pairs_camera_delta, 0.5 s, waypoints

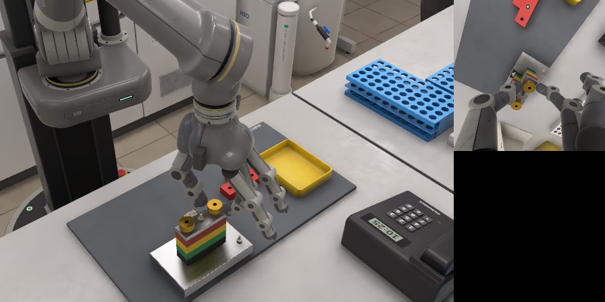R -20 80 887, -1 76 65, 93 25 -27, 26, tips 0 -26 176, 30 104 171, 0 23 178, -30 103 172. Base. Camera 769, 2 -76 -65

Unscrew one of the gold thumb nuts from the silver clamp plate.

position x=+0 y=+0 z=+0 rotation rx=-0.8 ry=+43.4 rz=+36.6 grip=-2 thumb thumb_x=+0 thumb_y=+2 thumb_z=+0 index index_x=+0 index_y=+21 index_z=-14 middle middle_x=+0 middle_y=-1 middle_z=+0 ring ring_x=+0 ring_y=+22 ring_z=-16 | base forward=+0 left=+0 turn_left=+0.0
